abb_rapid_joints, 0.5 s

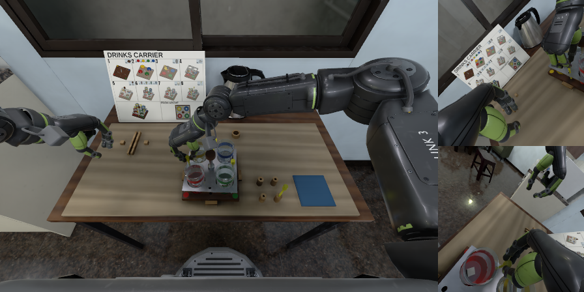R joints 96 14 -107 94 105 -38 -15, 411 103 135, -1 -1 -100, 2 100 -1, 7, tips 15 33 124, 24 54 126, 7 55 125, -10 42 58, -22 41 53. L joints 97 91 -90 133 77 -63 31, 381 317 214, 0 0 -100, -97 26 0, 19, tips 15 -30 125, 24 -64 125, 7 -64 126, -10 -40 66, -21 -39 59. Torso joints 383. Base. Head 0 52. Camera 98 2 585, 62 0 -78, 0 -100 0
T_ROB_R: MoveAbsJ [96.4,13.5,-107.1,94.3,105.2,-38.4,-15.1], vmax, fine, tool0;
T_ROB_R: g_MoveTo 6.7;
T_ROB_R: Set_thumb [15.0,32.8,123.9];
T_ROB_R: Set_index [23.6,53.9,125.6];
T_ROB_R: Set_middle [6.6,55.1,124.8];
T_ROB_R: Set_ring [-10.4,41.8,58.1];
T_ROB_R: Set_little [-22.0,40.5,52.8];
T_ROB_L: MoveAbsJ [97.1,91.3,-90.1,133.1,76.8,-62.5,30.8], vmax, fine, tool0;
T_ROB_L: g_MoveTo 18.7;
T_ROB_L: Set_thumb [14.7,-29.9,124.5];
T_ROB_L: Set_index [24.0,-63.7,125.1];
T_ROB_L: Set_middle [6.6,-63.5,125.5];
T_ROB_L: Set_ring [-9.6,-40.1,65.7];
T_ROB_L: Set_little [-21.1,-38.6,59.2];
Set_torso [383.0];
Set_base [0.0,0.0,0.0];
Set_head [0.0,51.6];

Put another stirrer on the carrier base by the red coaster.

T_ROB_R: MoveAbsJ [96.3,13.5,-107.1,94.3,105.1,-38.4,-15.0], vmax, fine, tool0;
T_ROB_R: g_MoveTo 16.6;
T_ROB_R: Set_thumb [15.2,28.7,124.0];
T_ROB_R: Set_index [23.8,58.4,125.5];
T_ROB_R: Set_middle [6.4,60.6,125.1];
T_ROB_R: Set_ring [-10.4,41.9,57.6];
T_ROB_R: Set_little [-21.3,40.6,52.5];
T_ROB_L: g_MoveTo 19.1;
T_ROB_L: Set_thumb [14.8,-29.3,124.6];
T_ROB_L: Set_index [24.0,-64.2,125.2];
T_ROB_L: Set_middle [6.6,-63.9,125.5];
T_ROB_L: Set_ring [-9.7,-40.0,65.7];
T_ROB_L: Set_little [-20.9,-38.6,59.2];
